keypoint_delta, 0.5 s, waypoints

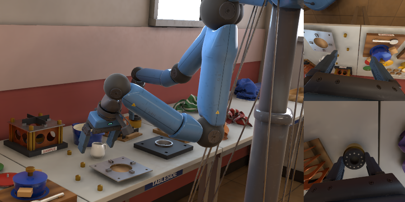R -44 557 2017, 0 100 0, 63 0 78, 57. L -141 425 1173, -27 91 33, -77 0 -64, 92. Base. Camera 613, 2 23 97, 100 -7 0

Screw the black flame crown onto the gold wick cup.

R500500500492501490508501510 L500500500 B499500500
